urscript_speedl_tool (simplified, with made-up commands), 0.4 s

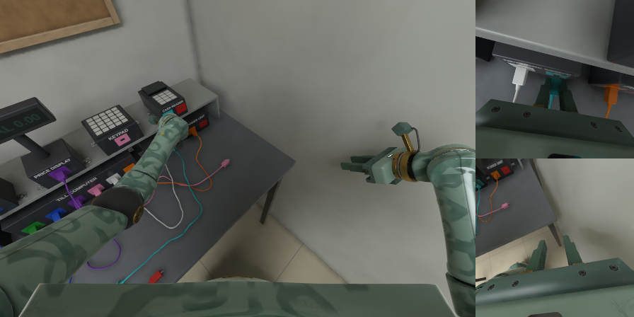R 330 435 311, -36 73 58, 85 -1 53, 34. L -281 586 507, -36 86 37, 70 -1 71, 18. Base. Head 0 53. Camera 629, 0 80 60, 100 0 0

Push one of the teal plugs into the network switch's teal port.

right: speedl(in_tool([0.000, 0.000, 0.000, 0.00, 0.00, 0.00]), a=5)
right: rq_move(177)
left: speedl(in_tool([0.024, -0.001, 0.016, 0.00, 0.00, 0.00]), a=5)
left: rq_move(254)
set_base([-0.001, -0.001, -0.001])
set_head([0.00, 0.00])
